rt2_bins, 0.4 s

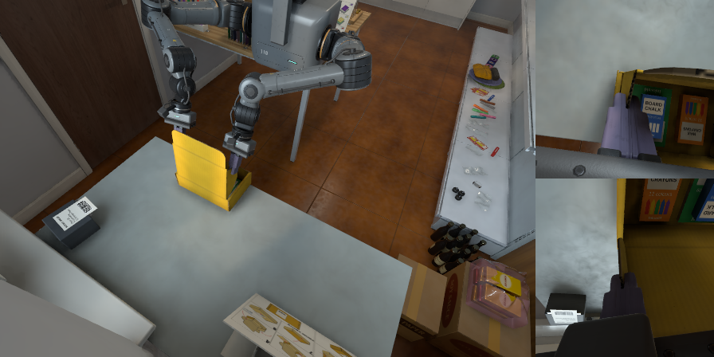R 607 -123 964, 41 7 -91, -22 97 -3, 2. L 605 111 963, 42 -1 -91, -2 -100 0, 2. Base. Camera 1099 476 1705, -56 -26 -79, -49 87 6

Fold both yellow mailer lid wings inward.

0 120 138 124 139 112 67 254 113 125 119 121 92 155 255 128 128 128
